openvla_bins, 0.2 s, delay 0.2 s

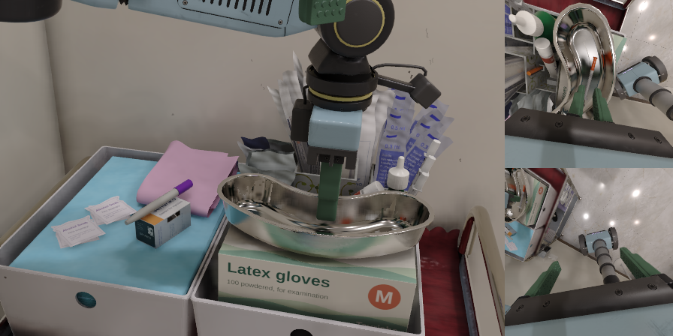R 65 -53 217, -3 88 47, 55 41 -73, 110. L 83 39 643, -3 88 47, -19 46 -87, 16. Camera 1400, 3 -88 -47

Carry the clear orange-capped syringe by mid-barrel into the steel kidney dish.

128 128 128 128 128 128 255 129 104 115 128 128 127 139
